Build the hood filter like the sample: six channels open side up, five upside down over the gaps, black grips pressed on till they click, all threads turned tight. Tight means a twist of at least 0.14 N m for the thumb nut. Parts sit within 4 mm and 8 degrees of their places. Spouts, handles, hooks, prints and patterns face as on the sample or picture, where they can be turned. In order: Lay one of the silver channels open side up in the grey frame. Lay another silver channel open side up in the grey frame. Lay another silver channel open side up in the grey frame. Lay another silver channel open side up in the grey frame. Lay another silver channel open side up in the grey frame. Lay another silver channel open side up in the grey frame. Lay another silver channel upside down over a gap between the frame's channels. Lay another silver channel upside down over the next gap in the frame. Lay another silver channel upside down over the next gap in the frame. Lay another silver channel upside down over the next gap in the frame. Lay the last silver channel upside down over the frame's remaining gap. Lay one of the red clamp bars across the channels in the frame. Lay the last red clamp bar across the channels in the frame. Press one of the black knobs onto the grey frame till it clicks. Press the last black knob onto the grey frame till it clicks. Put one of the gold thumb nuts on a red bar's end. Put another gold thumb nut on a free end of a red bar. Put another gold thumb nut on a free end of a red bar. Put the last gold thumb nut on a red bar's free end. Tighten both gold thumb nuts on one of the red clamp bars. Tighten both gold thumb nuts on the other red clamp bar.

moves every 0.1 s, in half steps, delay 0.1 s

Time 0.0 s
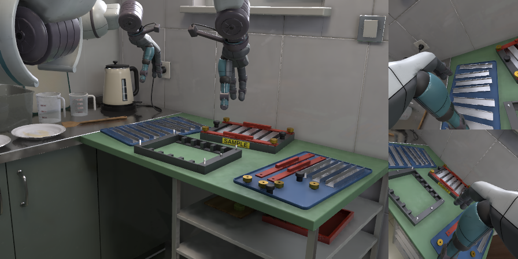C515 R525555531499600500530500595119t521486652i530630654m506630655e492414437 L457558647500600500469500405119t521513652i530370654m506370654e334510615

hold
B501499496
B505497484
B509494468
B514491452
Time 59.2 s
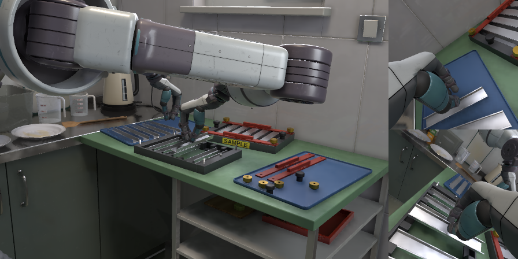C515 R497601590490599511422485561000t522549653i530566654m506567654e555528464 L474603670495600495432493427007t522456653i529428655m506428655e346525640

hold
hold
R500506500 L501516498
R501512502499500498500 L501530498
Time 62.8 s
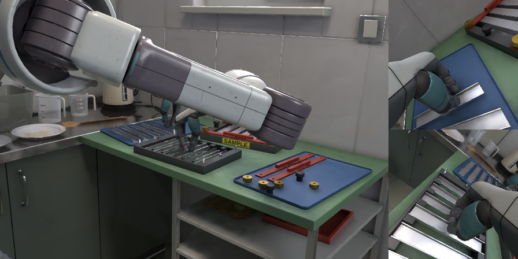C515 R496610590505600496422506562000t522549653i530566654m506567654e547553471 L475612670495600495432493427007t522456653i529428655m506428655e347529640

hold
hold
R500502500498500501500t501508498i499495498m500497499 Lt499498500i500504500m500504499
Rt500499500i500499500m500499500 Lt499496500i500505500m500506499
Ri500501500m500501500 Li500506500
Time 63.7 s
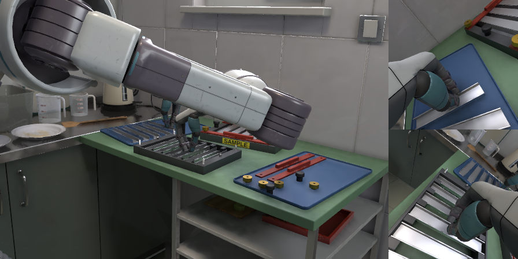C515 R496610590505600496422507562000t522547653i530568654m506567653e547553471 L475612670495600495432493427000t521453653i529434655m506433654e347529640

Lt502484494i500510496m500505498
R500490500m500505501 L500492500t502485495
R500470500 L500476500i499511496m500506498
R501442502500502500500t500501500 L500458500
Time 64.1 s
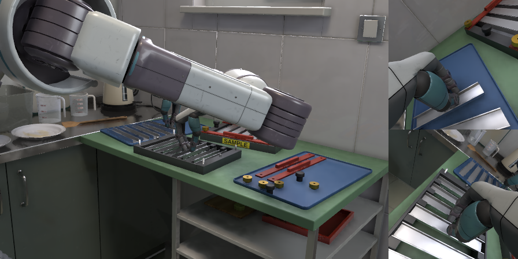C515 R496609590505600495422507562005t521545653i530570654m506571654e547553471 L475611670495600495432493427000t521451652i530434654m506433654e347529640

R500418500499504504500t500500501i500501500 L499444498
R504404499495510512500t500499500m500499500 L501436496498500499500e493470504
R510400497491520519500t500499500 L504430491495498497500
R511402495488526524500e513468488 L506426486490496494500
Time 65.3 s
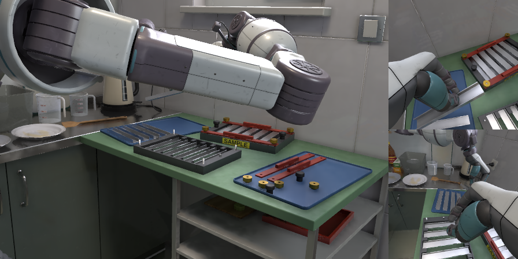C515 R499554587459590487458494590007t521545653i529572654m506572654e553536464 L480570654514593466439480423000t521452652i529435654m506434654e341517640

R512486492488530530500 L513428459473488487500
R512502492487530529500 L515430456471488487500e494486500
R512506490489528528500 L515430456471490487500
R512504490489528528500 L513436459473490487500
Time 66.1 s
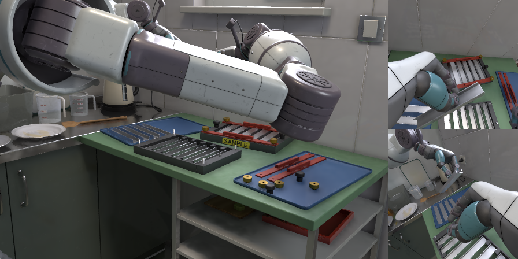C515 R502550584424564498498501600007t521545653i529572654m506572654e553540448 L487545636537571439446463424000t521452652i529435654m506434654e338515640

R509504489489530528500 L513496457471490487500
R509506489489530528500 L513502457473488487500
R509506489489528528500 L512506455473488487500
R507504490489528528500 L512506455473490485500e482516495
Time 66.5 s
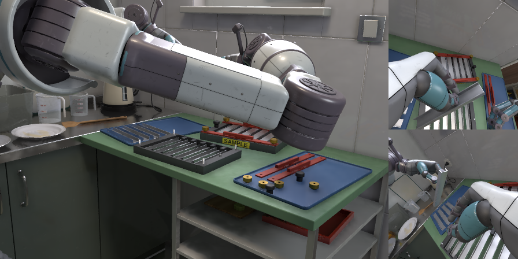C515 R504550582413549511518511598007t521545653i529572654m506572654e553542439 L490543627547555431448454428000t521452652i529435654m506434654e336518639

R507504488489528528500 L513506457473490485500
R507504488489530528500 L515506456473490487500
R505506488489530528500 L514506454473490487500
R507506488489530528500e496484455 L514506454473488487500
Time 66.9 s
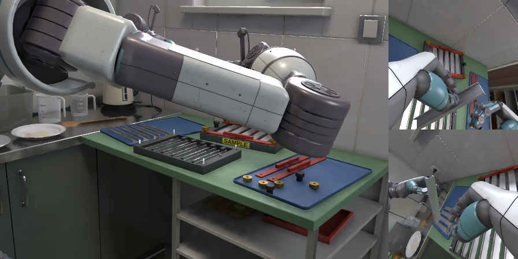C515 R505550580409533525534524591007t521545653i529572654m506572654e551542429 L493543617557536426448446433000t521452652i529435654m506434654e333521638

R505504488487530529500 L512506455471488487500t501485495i500509496m501506497
R505502488489530528500 L514506453473490487500
R505504488489528528500 L514506453473490485500
R505506488489528528500 L516504454475490486500
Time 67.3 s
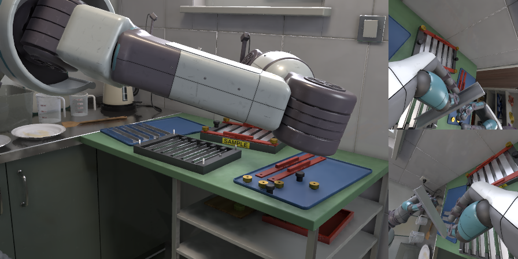C515 R506550579411518542546538580007t521545653i529572654m506572654e551539421 L497544608565517426448440440000t521452653i529434654m506434654e332526637

R505504488489530528500 L519504457478492489500e513512501
R505504488487530529500 L524504458485494492500e519510503
R503504489487530529500 L525502464490496494500
R501502489491526525500 L522502469493498498500
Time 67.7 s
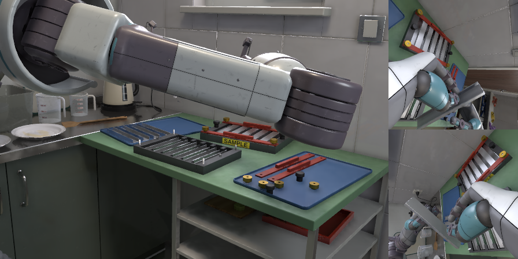C515 R507551577419505559551554566007t521545653i529572654m506572654e550534414 L501544599570502429446436445000t521451653i529434654m506434654e334529637

R500502492491522521500 L521500478
R503502495494514514500 L515500486
R501500498
hold
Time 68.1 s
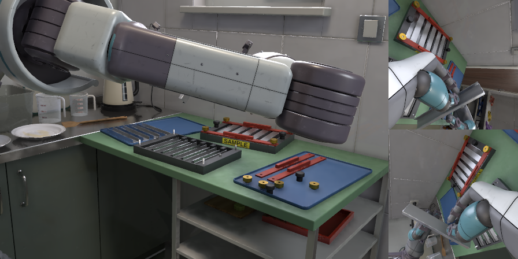C515 R508551576427498569552564557007t521545653i529572654m506572654e549531410 L505544595570500429446435446000t521451653i529434654m506434654e339532638

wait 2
Rt500497500i500502500m500502500
Rt500494500i500506500m500505500
Rt500491500i500509500m500508500
Rt500489500i500511500m500510500
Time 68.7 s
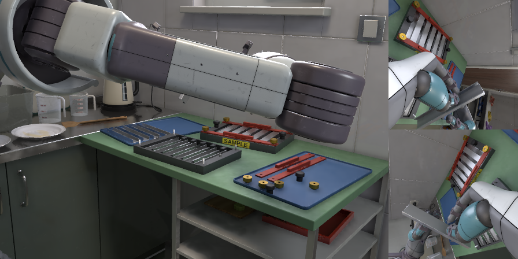C515 R508551576427498569552564556011t521542653i529574654m506574654e549531410 L505544595570500429446435446000t521451653i529434654m506434654e339532638

Rt500491500m500509500
Ri500505500
hold
hold
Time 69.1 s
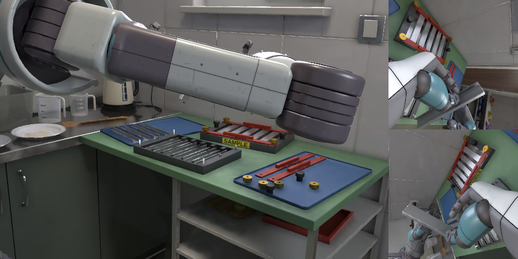C515 R508551576427498569552564556032t521532653i530584654m506585654e549531410 L505544595570500429446435446000t521451653i529434654m506434654e339532638

R499500502
R490496509495504497500
R482492517492506494500
R477492523 L500500500
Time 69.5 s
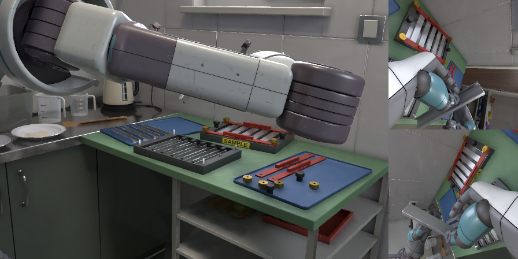C515 R507550577428500570553565554034t521531653i530585654m506585654e550531411 L505544595570500429446435446000t521451653i529434654m506434654e339532638

R479498522e508506529
R483502519
R487500514
R489500511
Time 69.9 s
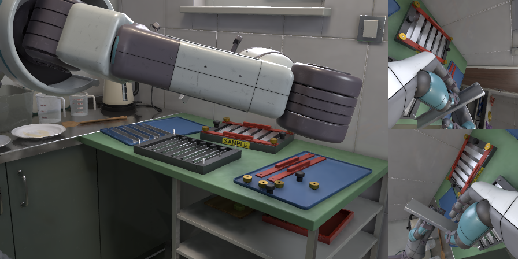C515 R503550582429503571555565553034t521531653i530585654m506585654e551532417 L505544595570500429446435446000t521451653i529434654m506434654e339532638

R490500509
hold
hold
hold
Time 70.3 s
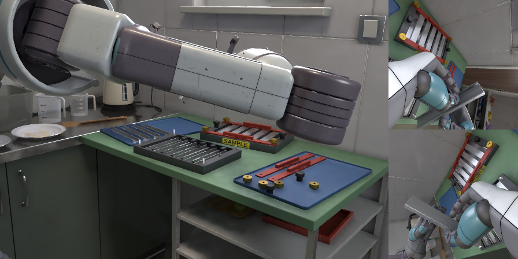C515 R501550583429503570555565553034t521531653i530585654m506585654e552534419 L505544595570500429446435446000t521451653i529434654m506434654e339532638

Rt500502500i500499500m500498500
Rt500505500i500496500m500495500
hold
Rt500504500i500496500m500496500
Rt500501500i501500500m500501500
Rt501505499i500498499m500499499
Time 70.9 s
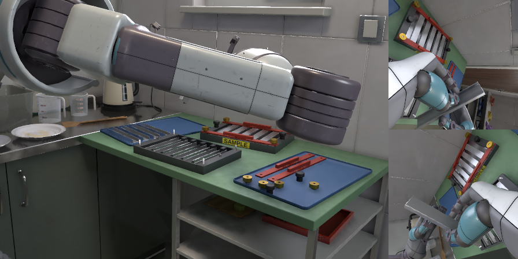C515 R501550583429503571555565553027t521534653i529581654m506581655e551534419 L505544595570500429446435446000t521451653i529434654m506434654e339532638

Rt501509498i500496499m500498499 Li500508497m500507496
hold
Rt501509498i500495499m500496499
Rt501509498i500494499
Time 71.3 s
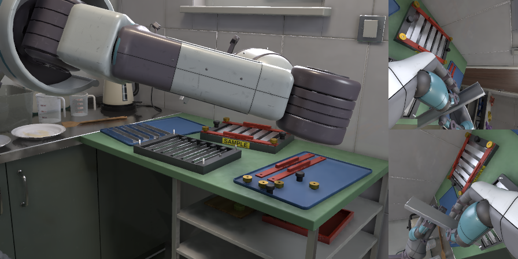C515 R501550583429503570555565553025t521536653i530581654m506582654e551534419 L505544595570500429446435446000t521451653i530434654m506434654e339532638

hold
Rt501510498
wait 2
Lt501492497i500504498m500504498
Lt500501500i500501500m500501500
Li500499500m500499500
hold
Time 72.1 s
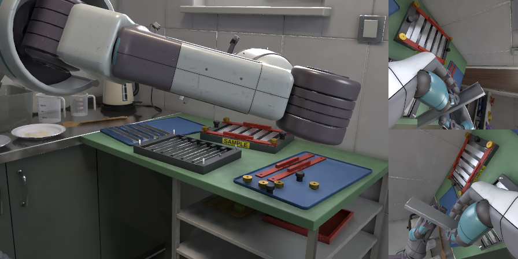C515 R502550583429502571555565553025t521536653i530580654m506581654e551534419 L505544595570500429446435446000t521453653i530434654m506433654e339532638

Lt500501500i500499500m500499500
Li500499500m500499500
Lt500502500i500498500m500498500
hold
Lt500501500
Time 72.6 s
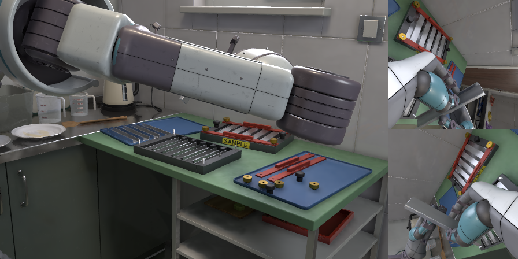C515 R502550583429502571555565553025t521536653i530580654m506581654e551534419 L505544595570500429446435446002t521454653i530432654m506431655e339532638

Lt500499500i500498500m500498500
R505500495 L497500503t501500500
R514500484 L490500509i500498500
R521498480501498498500 L482500517502500499500t500501500
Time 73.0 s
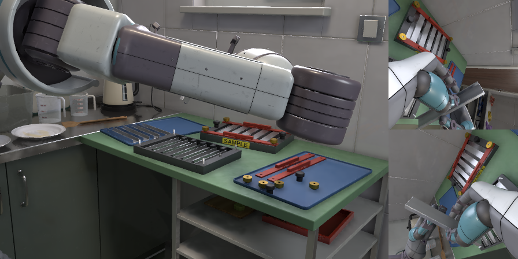C515 R503550582429503571555565553024t521536653i530580655m506581654e551533417 L504544596570500429446435446005t521455653i530429654m506429654e338532638

R518498484504492491500 L479498520504500501500
R508498498506484484500 L480498524507502504500
R499498511510476476500 L480498531510506506500
R491496519511472474500 L481498535514508506500e485474500
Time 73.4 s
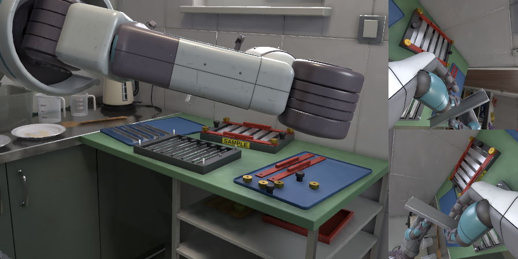C515 R505550580425506565556559559024t521536653i530580655m506581654e551531415 L500544600570504429447436444006t521455653i530429654m506429654e335530637

R489498522511472472500 L481496535519510509500
R487496520513472471500 L483494534524510510500
R487498520513472471500 L482496532526510511500
R487498520513472471500 L483496534526510511500
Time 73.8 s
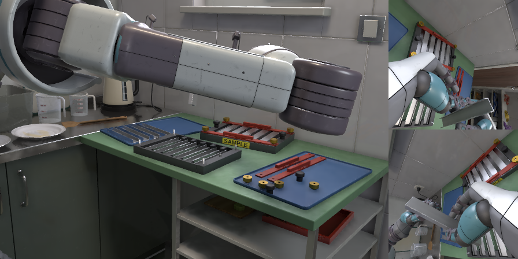C515 R502550583415517550552542574024t521536653i530580655m506581654e553531421 L496543607564518425447441440006t521455653i530429654m506429654e332526637

R488496522513470471500e506514542 L483494536524510512500
R485496521513470471500 L483498534524512512500
R487494520513472471500 L483500534524512510500
R485498521513472471500 L482506532524512510500
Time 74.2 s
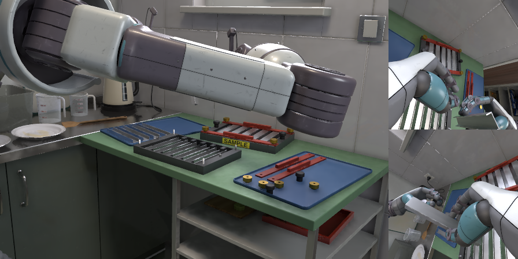C515 R499549587411530535542526587024t521536653i530580655m506581654e554534430 L492544614556536426446447434006t521455653i530429654m506429654e332522638

R485496521513472471500 L482514532524510512500
R485496521513472471500 L483522534524510512500
R485494521513472471500 L484532532524510512500
R483496521511472472500 L484538532524510510500
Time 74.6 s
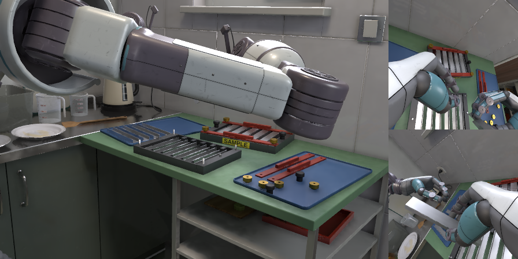C515 R496550590413545521528510595024t521536653i530580655m506581654e554537439 L488547621548551429445454430006t521455653i530429654m506429654e332520638

R483496521511472472500 L482542532524510510500
R483496519513472471500 L482544532524512512500e502492501
R483496519513472471500t500509497 L482544532524512512500
R483494519513472471500e501488554 L484542532526510511500
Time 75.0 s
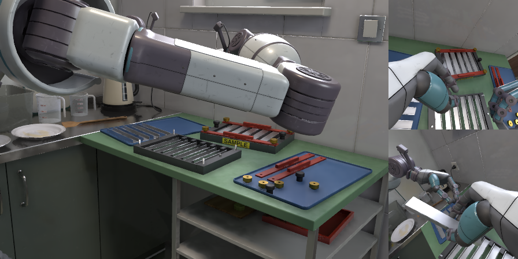C515 R493550594421560509510498600024t521536653i530580655m506581654e554538450 L484557627537566435442462428006t521455653i530428654m506429654e332520638

R483494519511472472500e501484554 L484544532526510511500
R481498520511472472500e499486554 L483542530525510509500
R483506519511472472500e496492553 L481542530524510510500
R482522517513470471500e493498550 L481544530524510512500
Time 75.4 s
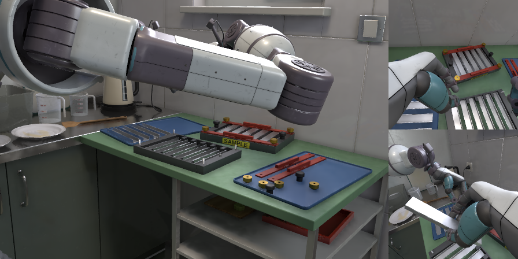C515 R490550597433575500489490599025t521536652i530580654m506581654e554536461 L480566634528579445440470426006t521455653i530428654m506429654e333519638

R482542517513470471500 L484544532524512512500
R482558517513472471500 L484544532524512512500
R482566517511472472500 L483546530524510512500
R480564518511472472500 L483544530525510509500
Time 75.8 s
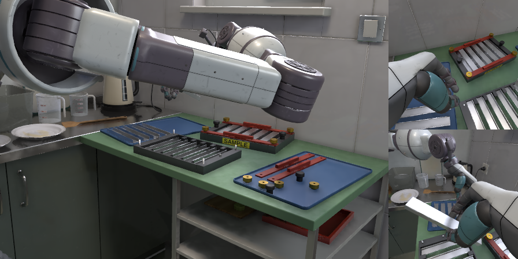C515 R487559601450586495466485593025t521536652i530580654m506581654e552537470 L476575641517589457436477427006t521455653i530428654m506429654e334520638

R480564516513472471500e490510538 L481542530525510509500
R480566516513472471500e489508536 L481544530524510512500
R480566516513472471500e487508537 L483544530524510512500
R480566516513472471500 L483544530525510509500
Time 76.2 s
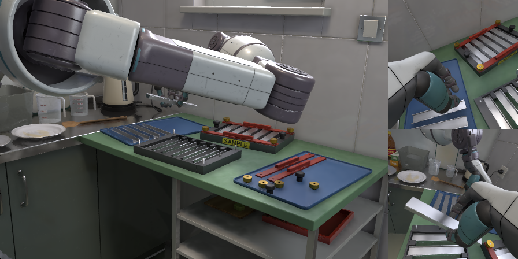C515 R484573604469595495446486583025t521536652i530580654m506581654e550540478 L472584647507596472432484428006t521455653i530428654m506429654e334521638

R481568514513472471500 L481548530524510510500
R481568514513472471500 L483546528524510510500
R480566516511472472500 L486546525521510509500e504504501
R483568513510478476500e487510529 L488544518517508508500
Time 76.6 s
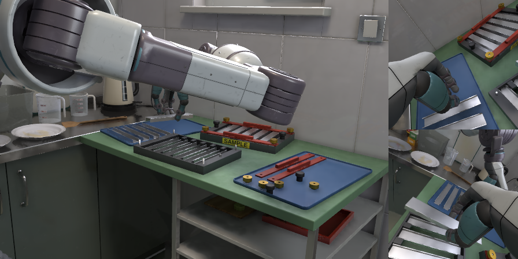C515 R481587607488599500429492569025t521536652i530580654m506581654e547543485 L468594654499599487428491431006t521455653i530428654m506429654e334523638

R490566507506486484500e490514515 L490540515512506507500
R497560503504494493500e492520502 L494534510509504504500
R500550500501498498500 L497530505
R499534498 L500522500
